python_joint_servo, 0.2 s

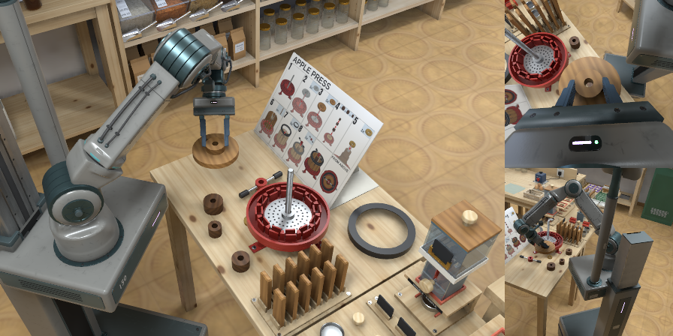R joints -39 45 46 100 -43 94 -3, 266 355 993, 19 -64 -75, -96 -29 0, 50. Torso joints 550. Base. Camera 647 -653 1936, -19 69 -70, 97 26 0
arm.servo_j([-0.688, 0.787, 0.805, 1.753, -0.746, 1.640, -0.058])
arm.gripper.move(0.050)
torso.move(0.550)
base.move(0.000, 0.000, 0.000)

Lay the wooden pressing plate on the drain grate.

arm.servo_j([-0.594, 0.720, 0.797, 1.731, -0.771, 1.675, -0.191])
arm.gripper.move(0.040)
